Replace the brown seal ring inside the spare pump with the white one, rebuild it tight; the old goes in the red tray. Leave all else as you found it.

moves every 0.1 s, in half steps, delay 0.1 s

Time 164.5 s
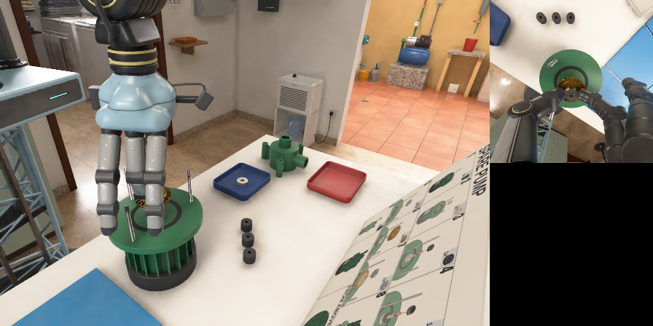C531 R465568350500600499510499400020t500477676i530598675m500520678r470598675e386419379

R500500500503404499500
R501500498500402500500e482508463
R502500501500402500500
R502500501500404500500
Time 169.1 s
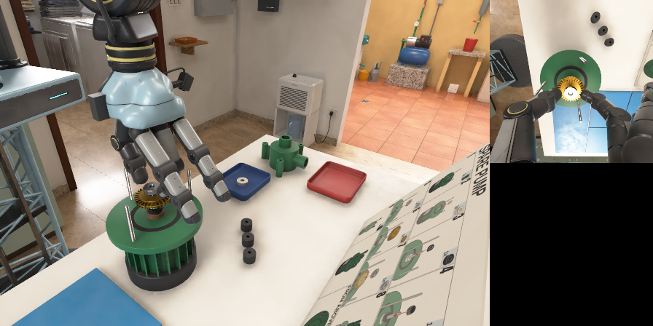C531 R466566350501600500573499432034t500470676i530625657m500527678r470624657e381420373

R499500502499596502500
R500500500498596499500
R498500499498594499500
R500498500500594500500
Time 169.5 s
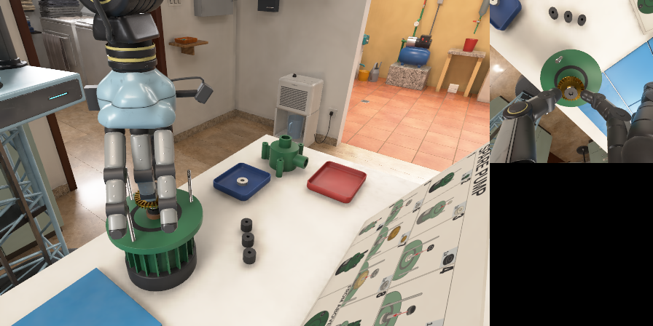C531 R465567350500600500512500401034t500470676i530625657m500527678r470624657e385419379

R500500500499594502500e513498524
R500500500499594502500
R499500502498594499500
R499498502498596499500
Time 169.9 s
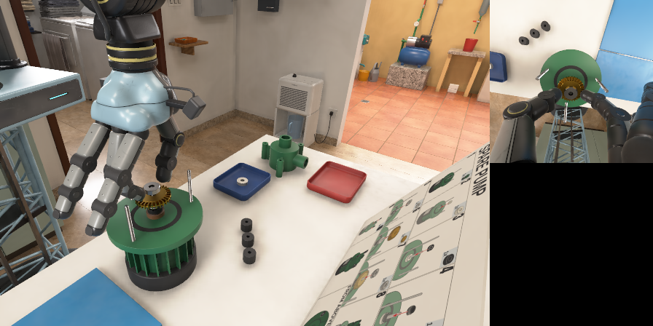C531 R465567350500600500446499416034t500470676i530625657m500527678r470624657e388419385

R499500502499596502500
R500506500499594502500
R500510500500588500500e517502515
R500506500500556500500e508500506
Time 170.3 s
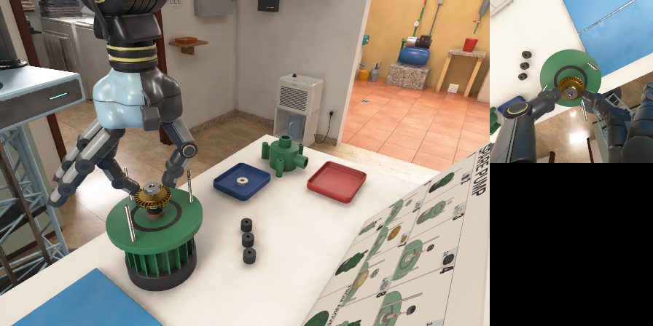C531 R465567350499600500404499471034t500470676i530625657m500527678r470624657e391419391

hold
R500500500
hold
R499500502500500500500
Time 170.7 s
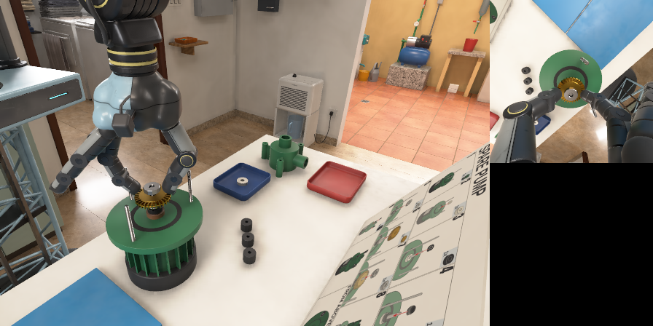C531 R465568350499600500400499495034t500470676i530625657m500527678r470624657e392419391

R500500500
Rt500503500m500496500
Rt500505500m500494500
Rt500505500
Rt500505500m500494500
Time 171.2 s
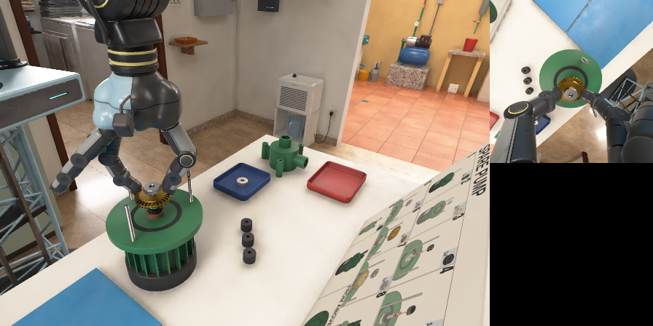C531 R465568351499600500400499495029t500472676i530625657m500524678r470624657e393419391

Rt500505500m500494500
Rt500501500m500498499
Rt500504499i500498502m500492497r500498502
Rt500508497i500493506m500486494r500494505
Rt500512496m500482493r500493506
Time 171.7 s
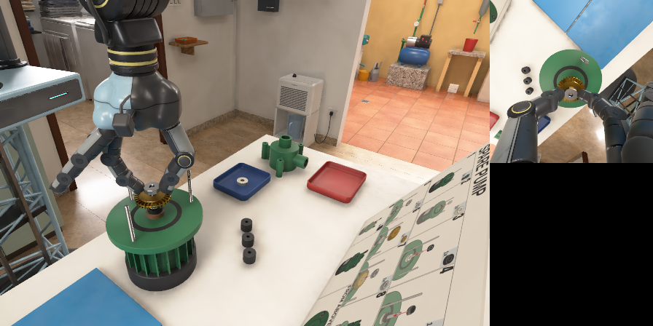C531 R465568351499600500400499495022t500475676i530624658m500520678r470624658e392419391

Rt500511496i500492506r500492506
R500498500500478500500t500512496i500492506m500482493r500492506
R500498500500442500500i500492506r500492506
R500498500500416500500i500492505r500492505
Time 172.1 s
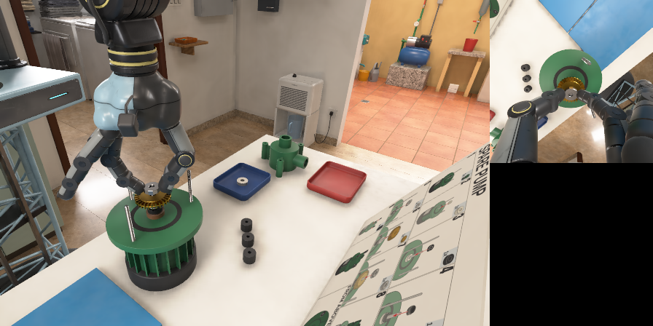C531 R465568351499600500401499484020t500477676i530614666m500520678r470614665e392419391

R500498500500406500500i500492505r500492505
R500498500500404500500i500492505r500492505
R500498500501404498500i500492505r500492505e481500469
R500498500501404498500i500492504r500492505
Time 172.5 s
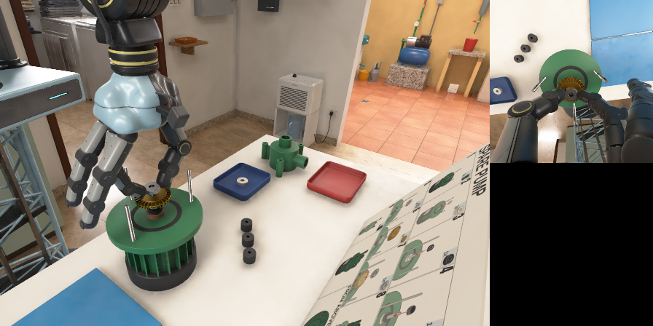C531 R465568351499600499433499426020t500477676i530605672m500520678r470605671e390419387

R501498498500404500500i500495502r500492504
R501498498500404500500
R501498498502406501500i500496501
R500500500502406501500e481506465
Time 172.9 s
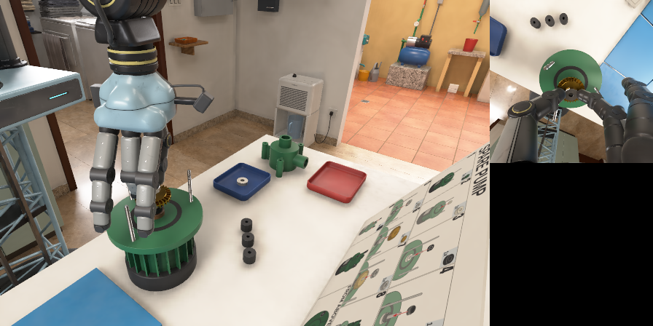C531 R465568350500600499497499400020t500477676i530598675m500520678r470596676e387419381

R502500501502406501500
R500498500503404499500
R500498500501404498500
R500500500501404498500
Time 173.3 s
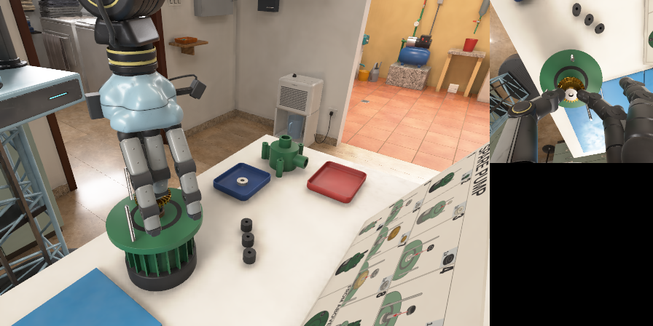C531 R465568350501600500562499421020t500477676i530594676m500520678r470596676e383420374

R502500501500406500500
R502500501502406501500e482512458
R500498500500406500500
R500498500500404500500
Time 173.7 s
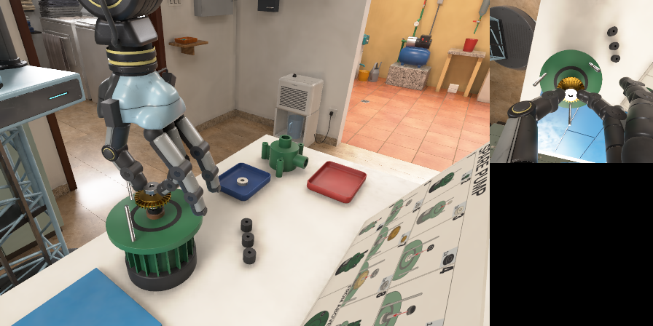C531 R465568351501600500598499479020t500477676i530594676m500520678r470596676e380422367

R501500503500404500500e481518456
R500500500502406501500
R500498500502406501500
R500500500500404500500
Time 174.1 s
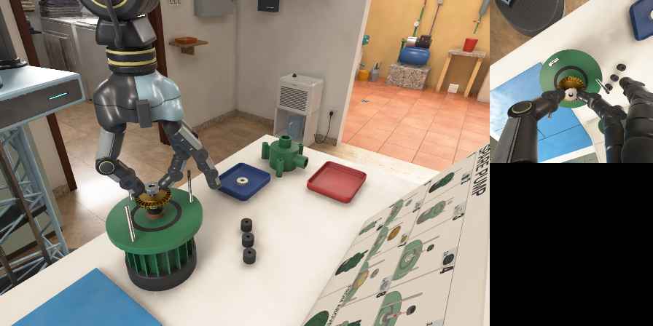C531 R465568351500600501589499546020t500477676i530594676m500520678r470596676e375425359

R500500500500404500500
R500498500500404500500e480528449
R500498500502406501500
R500498500502406501500
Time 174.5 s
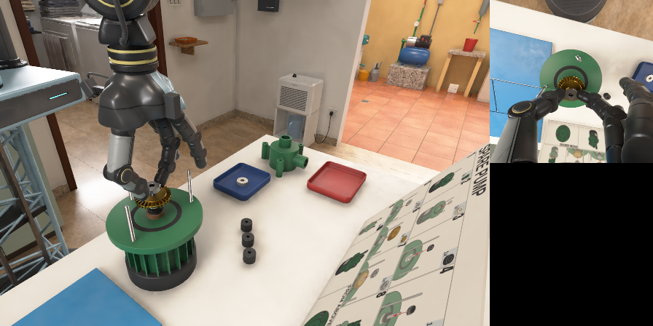C531 R465567351500600500537500593020t500477676i530594676m500519678r470596676e372430349

R499498502500406500500
R499498502500404500500e479534450
R498496499500404500500
R499498497500426500500
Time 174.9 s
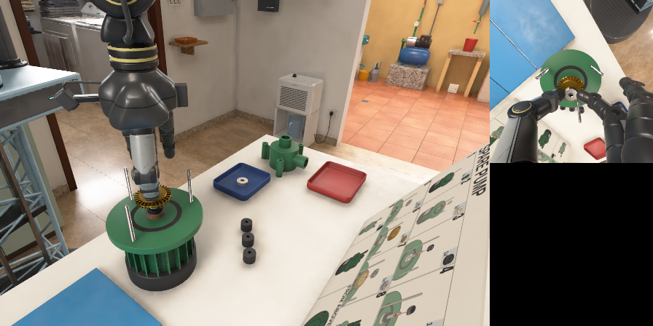C531 R465567351499600500469499595020t500477676i530594676m500519678r470596676e368437339

R499500502500464500500
hold
hold
hold
